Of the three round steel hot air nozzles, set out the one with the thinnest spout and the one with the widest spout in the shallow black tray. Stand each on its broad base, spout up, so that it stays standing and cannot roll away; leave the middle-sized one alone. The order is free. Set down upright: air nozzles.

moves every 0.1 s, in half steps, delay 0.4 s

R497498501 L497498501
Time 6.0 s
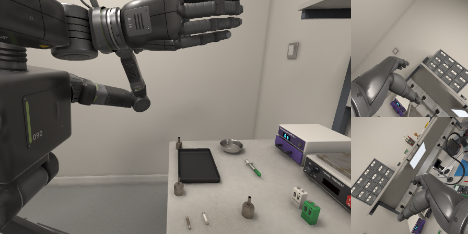C518 R513480336581491557557497418096t515488623i521606624m504606625r487607622l472604602e434480259 L504475431583499445447528420096t515512623i521394624m504394625r487393622l472396602e452549480

hold
Li501500500r500511501l500502501
Li502500500m501500500r500542494l502524507
Li502500500m502500500r502563467l506554496
Lr503550448l507560468
Ll505537455
Ll501510465
Ll500500486
Li500502501r500499495l500499495
L503510499502500504500t500494501i500509501m500506500l500499497
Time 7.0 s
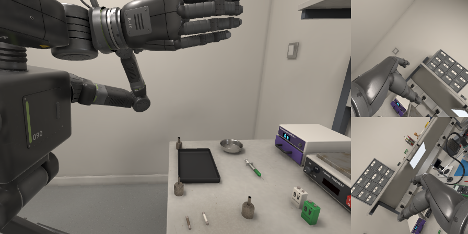C518 R513480336581491557557497418096t515488623i521606624m504606625r487607622l472604602e434480259 L504475431583499445447528420096t515512623i523395624m506394625r490460580l478459586e452549480

L512528500507502511500t500489501i500514501m500512500
L522552502512504519500t500488501i501512500m500512500
L527572505518504525500t500487500i501510500m500512500
L527584505520506529500t500488500i500511500m500512500e463518526
L525590506520508529500t500488500i500504500m500512500e459516529
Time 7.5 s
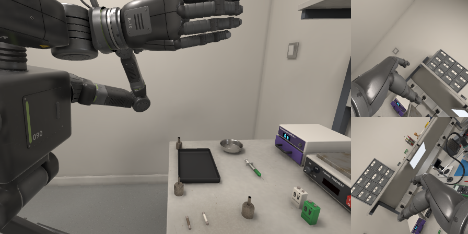C518 R513480336581491557557497418096t515488623i521606624m504606625r487607622l472604602e434480259 L504476431583501445447528420094t515509624i523401626m506398625r490460567l478461560e451550481

L520592505520510529500t500494500i500504500m500505500e457516528
L516596505519510530500t500496500i500503500m500504500e458516526
L511594505520512529500t500492499i500506499m500504499r500500499l501500499
L507598504520516529500t500499500i500502500m500502500r499500500l501500500
L500598504518518528500t500492499i500505499m500505499r500500499l500500499
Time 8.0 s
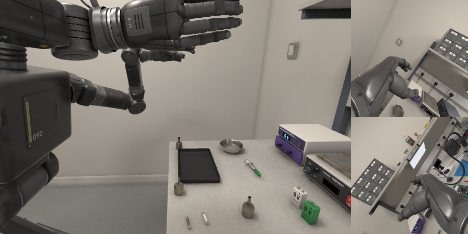C518 R513480336581491557557497418096t515488623i521606624m504606625r487607622l472604602e434480259 L511498432577528443436526427057t515489624i524416626m506417625r490460566l478461560e441555487

R498498499 L495598504517518527500t500503500i500499500m501499500r500500501l500501500
L491600504517520527500
L486600503517522527500m500497501l500500501
L479600504515522526500
L472598504511524523500
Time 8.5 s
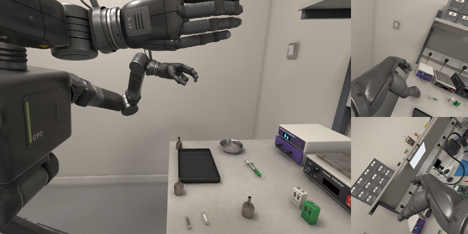C518 R513480336581491557557497418096t515488623i521606624m504606625r487607622l472604602e434480259 L513524433559555441422519441044t515482624i524423625m506422625r490460566l479461559e430558493

L470590503511524521500e449492522
L470574503508522517500r500500499
L476558501506516513500
L480542502504512509500
L488524500504508505500
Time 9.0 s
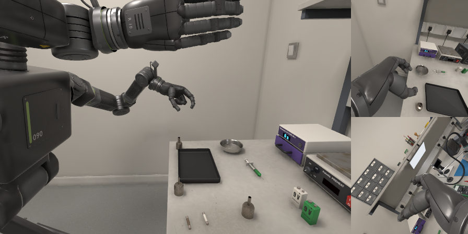C518 R513480336581491557557497418096t515488623i521606624m504606625r487607622l472604602e434480259 L507551434532573440409507460051t515487624i524420625m506419626r490460567l478461560e417559498

L493510500
hold
L498498499500500500500
hold
hold
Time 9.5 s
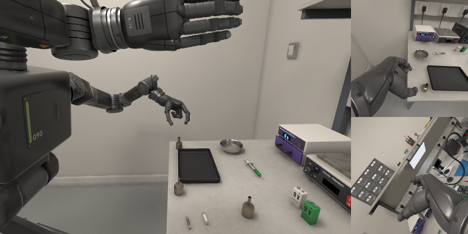C518 R513480337581491557557497418096t515488623i521606624m504606625r487607622l472604602e434480259 L502564435518578440404500471052t515487624i524420625m506419626r490460566l478461560e411558500

hold
hold
L497496498
hold
L497496498
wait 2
L499500497t500499500m500501499
L496510488t500495500i500505500m500505499
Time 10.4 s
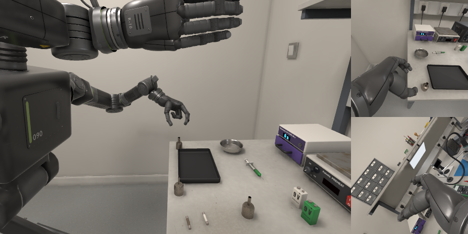C518 R513480337581491557557497418096t515488623i521606624m504606625r487607622l472604602e434480259 L502564435518578440404500471052t515487624i524420625m506419626r490460566l478461560e411558500

L494522475m500505500
L492538460t500495500i500505500
L493550454t500498500i500501500m500500501
L496550453t500493499i500503499m500503499r500500499l501500498
L501544461t500501500i500500501m500501500r500500501l501500500
L503536469t500495500i500503500m500504499r500500499l500500499
L504530474t500502501i500499501m500499501r500500501l500500501
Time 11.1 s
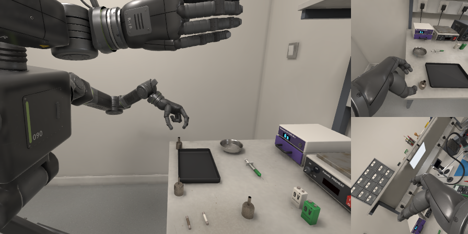C518 R513480336581491557557497418096t515488623i521606624m504606625r487607622l472604602e434480259 L501570429518578440404500471041t515482624i524425625m506424625r490460566l478461560e412564497

L503520480m500500501
L503512488i500499500m500499500
L500506493
hold
hold
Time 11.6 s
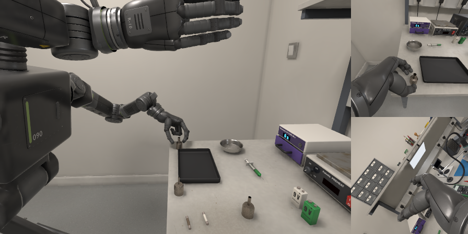C518 R513480336581491557557497418096t515488623i521606624m504606625r487607622l472604602e434480259 L502580420518578440404500471037t515479624i524427626m506426625r490460566l479461559e414572491

Lt500497500i500503500m500502500
Lt500491500i500509500m500508500
Lt500488500i500512500m500511500
Lt500498500i500501500m501500500
Lt500493498i499503499m500502499r500500498l500500499
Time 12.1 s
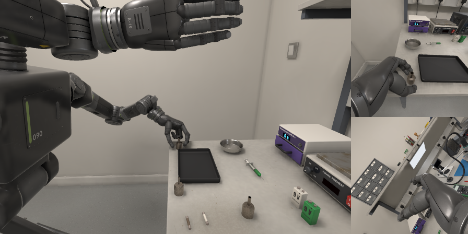C518 R513480336581491557557497418096t515488623i521606624m504606625r487607622l472604602e434480259 L502582419518578440404500471038t515480625i524427625m506426625r490460566l479461560e414572491

Lt501487496i499505498m500505498r500500497l501500497
L500496500t501482495i499509498m499509498r500500497
L500482500t501485496i499509498m500508498r500500497l501500497
L499466497r500500497
L500448493m500508497r500500497l500500498
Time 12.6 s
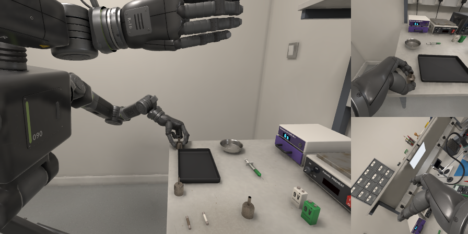C518 R513480336581491557557497418096t515488623i521606624m504606625r487607622l472604602e434480259 L502581419518578440404500471021t515470624i523435625m506433625r490460565l479461559e414572491

L503436488r500500497l500500498
L506442487l500499498
L505458489r500499497l500499498
L500478493
Ll500499498
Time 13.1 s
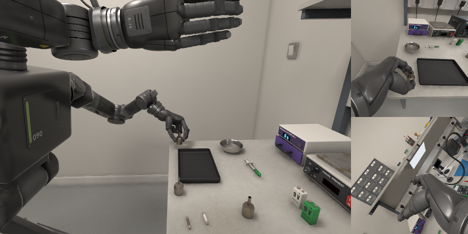C518 R513480336581491557557497418096t515488623i521606624m504606625r487607622l472604602e434480259 L503572418518578440404500471019t515470624i524436625m506434625r490460560l479461555e420570490

L498496499
Lr499499499
hold
L501494491
L506488475r500498499l500499499
L514482450502496501500
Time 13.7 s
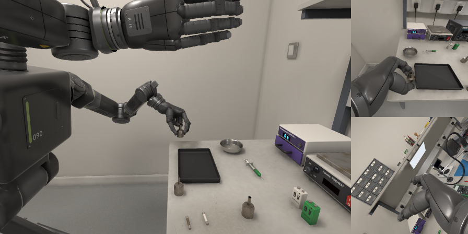C518 R513480336581491557557497418096t515488623i521606624m504606625r487607622l472604602e434480259 L503567417518578440404500471019t515470624i524436625m506434625r490459557l478459552e424569489

L522480426504494500500
L528482409506494501500
L529490403506494501500
L529500403504492500500
L528510409504492500500e557502418
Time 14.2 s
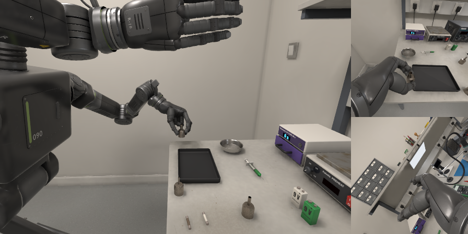C518 R513480337581491557557497418096t515488623i521606624m504606625r487607622l472604602e434480259 L505565410519579441405500469019t515470624i524436625m506434625r490457556l478458551e435571481

L523520420504494500500e540502431
L519530434502496501500e523508444
L513540456502496501500e506516464
L507548474
L503546488
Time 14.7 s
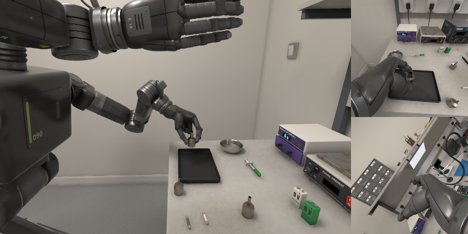C518 R513480336581491557557497418096t515488623i521606624m504606625r487607622l472604602e434480259 L514565386521581446407500464019t515470624i524436625m506434625r490457556l478458551e452572459

L499540497
L499530502
L499522502
L499512502
hold
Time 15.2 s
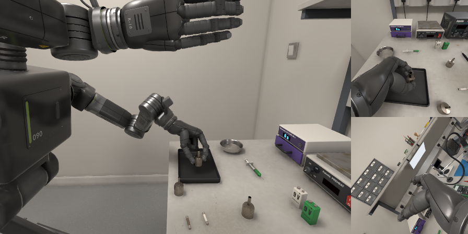C518 R513480336581491557557497418096t515488623i521606624m504606625r487607622l472604602e434480259 L516576377521582448408500462019t515470624i524436625m506434625r490457556l478458551e451577454

hold
L497498501
hold
hold
hold
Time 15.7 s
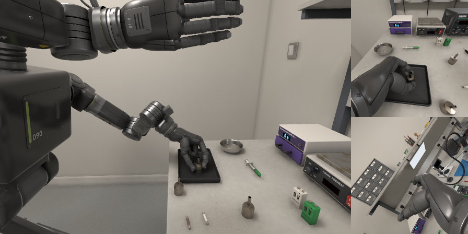C518 R513480336581491557557497418096t515488623i521606624m504606625r487607622l472604602e434480259 L516580377522582448408500462019t515470624i524436625m506434625r490457556l478458551e449578455

hold
L498500503
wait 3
Lt501492498i499504499m500504499
Lt499500500i500501500m500501500
Lt500501500i500499500m500499500
Lt500501500i500498500m500498500
Lt500501500i500497500m500497500
Lt500502500i500497500m500497500
Lt500504500i500497500m500497500
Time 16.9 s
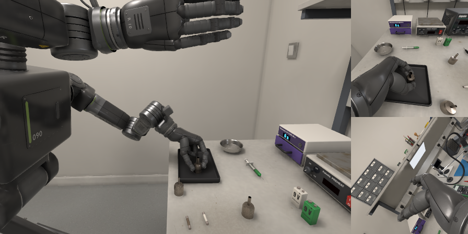C518 R513480336581491557557497418096t515488623i521606624m504606625r487607622l472604602e434480259 L516581377522582448408500462022t515472624i524435626m506433625r490457556l478458551e449578455

Lt500504500i500497500m500499500r500501502l500501501
Lt500503500r500502506l501502505
Lr500501504l500502504
L498490503t500505500i500495500m500496500r500503504l501502506
L494476510t500510500i500490500m500490500r500502504
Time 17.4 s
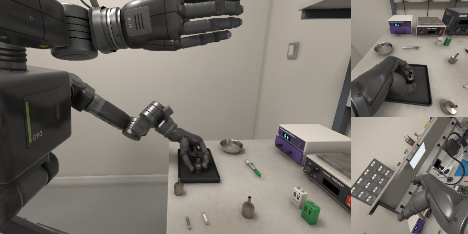C518 R513480336581491557557497418096t515488623i521606624m504606625r487607622l472604602e434480259 L516581377522582448408500462030t515475624i524431625m507429625r490457556l478458551e449578455

L491456518500502500500l501500504
L485436524500508500500e517470522
L474422515500514500500r500499501l500500501e522464521
L459418494500520500500r500499501e527464505
L448434463500524500500r500499501
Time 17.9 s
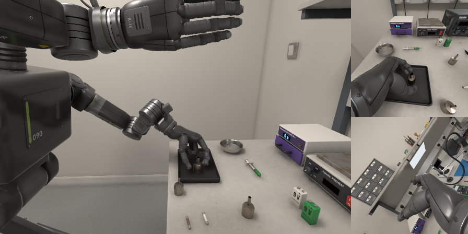C518 R513480336581491557557497418096t515488623i521606624m504606625r487607622l472604602e434480259 L515577379521582447407500462048t515484624i524421626m507421625r490461564l479461559e450577456

L441460440502526501500
L445492433502524501500r500500501
L458518439500520500500
L474530458500514500500
L488528478500510500500
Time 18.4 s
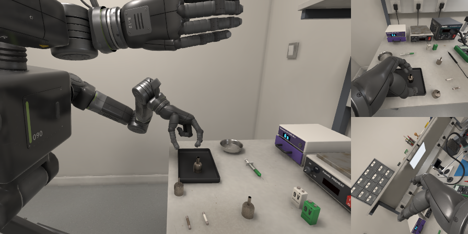C518 R513480336581490557557497418096t515488623i521606624m504606625r487607622l472604602e434480259 L505560374512583445402500478051t515486624i524420625m507419625r490460566l478461560e456570455

L495518490500506500500
L499510497
hold
hold
hold
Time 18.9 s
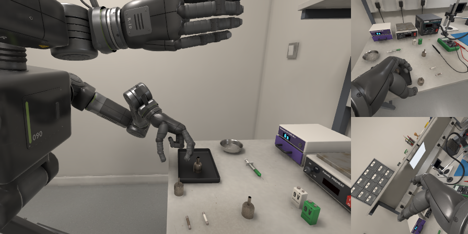C518 R513480336581491557557497418096t515488623i521606624m504606625r487607622l472604602e434480259 L499566364505583445400500490051t515486624i524420625m507419625r490460566l478461560e455573451

L501514491t500495500i500505500m500505500
L504530479
L504544470t500495500i500505500m500505500
L505546468i500502500m500501500e491516485
L504544470t501492499i500504499m500503499r500500498l500500498e491514488
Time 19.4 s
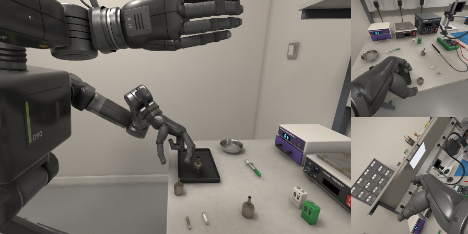C518 R513480336581491557557497418096t515488623i521606624m504606625r487607622l472604602e434480259 L499568364505583445400500491049t515485624i524421626m507420625r490460566l478461560e454574450

L501536475t500499500i500501500m500501500r500499500l501500500
L500526484t500494499i500504499m500504499r500500499l501500499
L499516490t500503501i500499501m500500501r500500501l500500501
L499508494i500499500
hold
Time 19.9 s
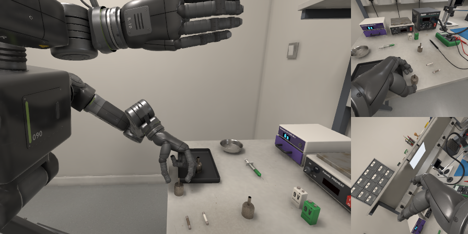C518 R513480336581491557557497418096t515488623i521606624m504606625r487607622l472604602e434480259 L500579356505583445400500491035t515477624i524427625m506426625r490460565l479461559e452578446

Li500499500
Lt500496500i500503500m500503500
Lt500490499i500508500m500509499
Lt500491500i500509500m500509500
Lt500494499i500502500m500502499r500500499l501500499
Lt501490497i499503499m500504498r500500497l501500498
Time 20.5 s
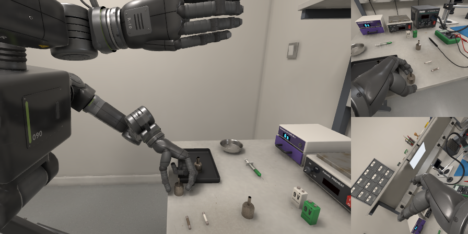C518 R513480336581491557557497418096t515488623i521606624m504606625r487607622l472604602e434480259 L501582354505583445400500491038t515480625i524427625m507426626r490460566l478461560e451579445

Lt501483495i499506498m499507497l501500497
L499496502t501486496i499508498r500500497
L498482503i499509498m500508498r500500497l501500497
L500466504t501486496r500500497
L502448508r500500497l500500498
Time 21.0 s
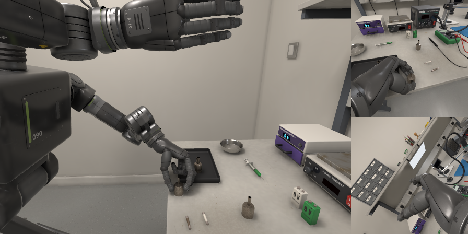C518 R513480336581491557557497418096t515488623i521606624m504606625r487607622l472604602e434480259 L501581354505583445400500491021t516470624i524433625m507433625r490460564l479461558e451579445

L504438512r500500497l500500498
L505442515
L504456512r500499498l500499498
L500476507
hold
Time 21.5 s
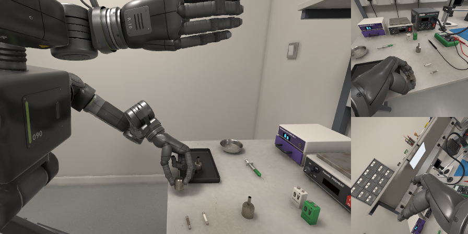C518 R513480336581491557557497418096t515488623i521606624m504606625r487607622l472604602e434480259 L501574355505583444400500490019t516469624i524435625m506435625r490460560l479461554e455576444

Lr499499499l500499499
hold
hold
L505490522503500499500t500486496r500499499l500499499
L515482544504498500500e505482534
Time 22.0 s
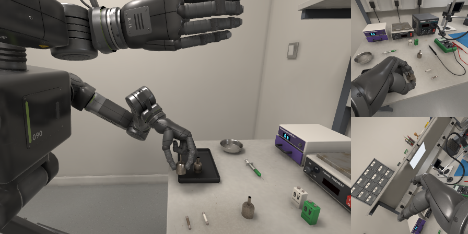C518 R513480336581491557557497418096t515488623i521606624m504606625r487607622l472604602e434480259 L502567357505583445400500491019t516469624i524435625m506435625r490459557l478459551e457573444

L527478575507496500500
L536482595509494501500
L539490604511494502500
L539502604511494502500
L534516594511494502500
L527530578509496501500
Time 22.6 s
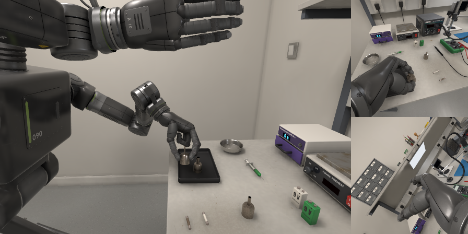C518 R513480336581491557557497418096t515488623i521606624m504606625r487607622l472604602e434480259 L507564370506586449401500488019t515469624i524435625m506435625r490458556l478458551e457569453

L519544556507496500500
L513552536e471512529
L504552517
L500544507
L499532502
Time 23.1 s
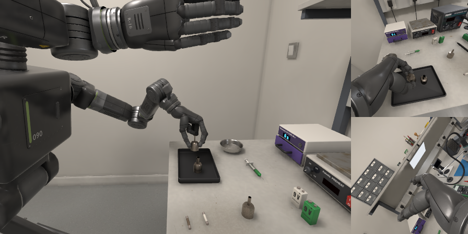C518 R513480336581491557557497418096t515488623i521606624m504606625r487607622l472604602e434480258 L516569392507590456401500484019t515469624i524435625m506435625r490458556l478458551e451568466

L499522502
Lt502485496r500499500
L498502499
hold
hold
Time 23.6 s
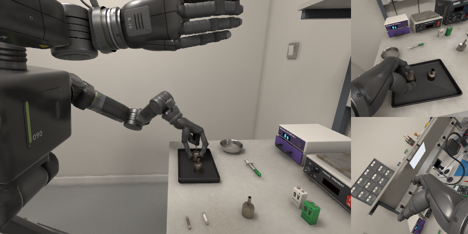C518 R513480336581491557557497418096t515488623i521606624m504606625r487607622l472604602e434480259 L517580394508590457401500483019t515469624i524435625m506435625r490458556l478458551e446572469

hold
Lt501493498i499504499m500504499
Lt499500500i500501500m500501500
Lt500501500i500499500m500499500
Lt500501500i500498500m500498500
Lt500501500i500497500m500497500
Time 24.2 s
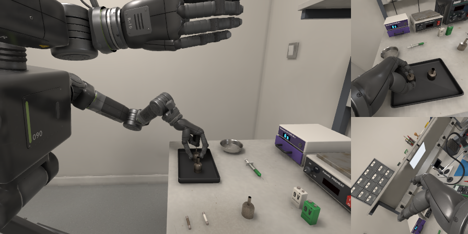C518 R513480336581491557557497418096t515488623i521606624m504606625r487607622l472604602e434480259 L517580394508590457401500483019t515469624i524435625m506435625r490457556l478458551e446572469

L497498501t500502500i500497500m500497500
Lt500503500i500497500m500496500
Lt500504500m500498500r500502503l500501503
Lr500503504
Lt500502500r500502506l501502506
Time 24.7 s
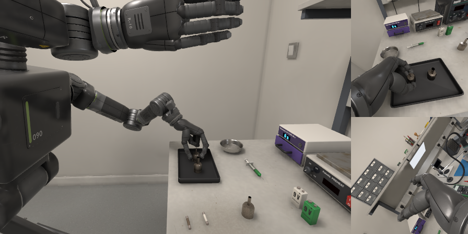C518 R513480336581491557557497418096t515488623i521606624m504606625r487607622l472604602e434480259 L517581394507590457401500483026t515472624i524431625m506431625r490457556l478458551e446572469

L498490503t500506500i500496500m500496500l500501503
L498476508t500511500i500490500m500490500
L496452514r500500502l500500502
L495430520r500500502
L496410521t500502500m500499500r500500502
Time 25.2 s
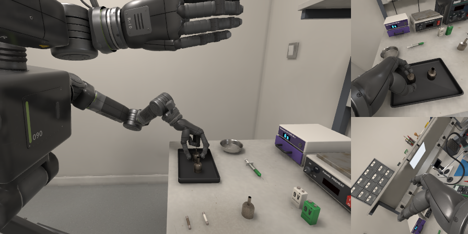C518 R513480336581491557557497418096t515488623i521606624m504606625r487607622l472604602e434480259 L516580394507590457401500483033t515477624i524428625m507428625r490460562l478460556e446572469

L496400518t500506500i500494500m500494500r500500502l501500502
L495392516t500511500i500489500m500489500
L495394511t500513500i500488500m500487500e540440496
L498408508
L497430505
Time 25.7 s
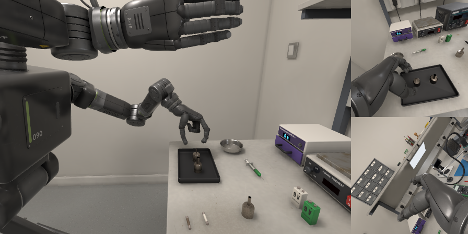C518 R513480336581491557557497418096t515488623i521606624m504606625r487607622l472604602e434480259 L516562399508590457401500483054t515488624i524418625m507418625r490460565l478460558e451564470

L498460503
L499480502
hold
hold
hold
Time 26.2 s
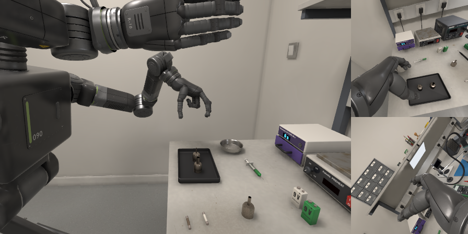C518 R513480336581491557557497418096t515488623i521606624m504606625r487607622l472604602e434480259 L515543401508590457401500483079t515501624i524406625m507406625r490460566l479460559e458552469

hold
hold
hold
hold
hold
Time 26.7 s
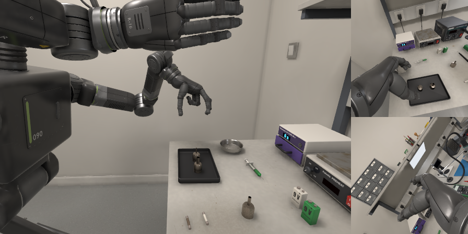C518 R513480336581491557557497418096t515488623i521606624m504606625r487607622l472604602e434480259 L515542401507590457401500483080t515501624i524406625m507406625r490460566l479460559e459552469

hold
hold
L497498501
hold
hold
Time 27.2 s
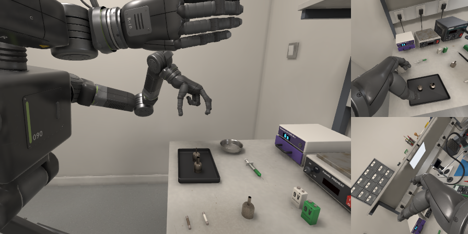C518 R513480336581491557557497418096t515488623i521606624m504606625r487607622l472604602e434480258 L515542401508590457401500483080t515501624i524406625m507406625r490460566l479460559e459552469

done
